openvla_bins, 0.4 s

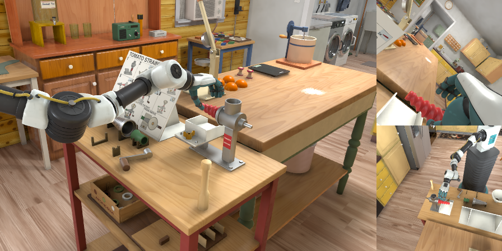R 67 -87 1132, 37 70 62, 62 -68 40, 53, tips 15 13 124, 22 81 126, 4 80 125, -12 81 122, -27 83 109. Base. Camera 620, 4 -90 -43

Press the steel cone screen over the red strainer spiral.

127 127 127 128 128 128 140 128 128 128 128 128 128 128 128 128 128 128 128 128 128 128 128 128 128
